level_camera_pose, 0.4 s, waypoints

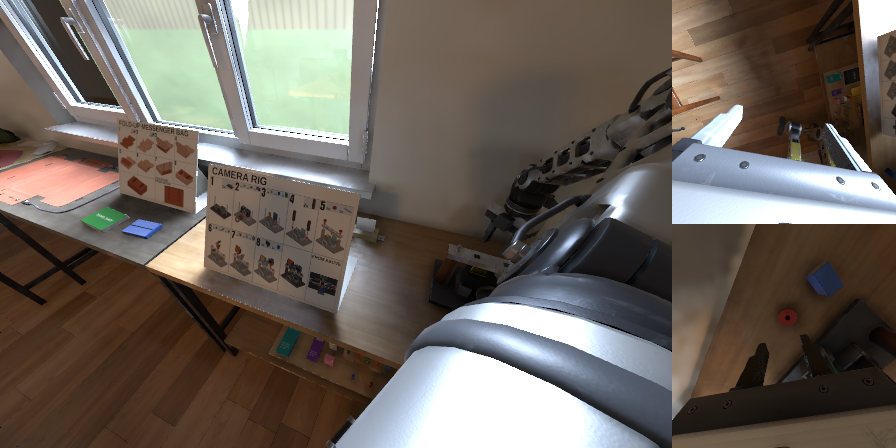R 452 462 440, -1 100 -1, 41 0 -91, 45. L -442 201 4, -9 99 12, 77 0 64, 110. Base. Head -40 41. Camera 538, 0 66 75, 100 0 0
R613616360499600499541500409045 L390550251491599512577500564110 B500500500 E500500

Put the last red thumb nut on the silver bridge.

R620622361500600500541500409045 L390550251491599511577500563110
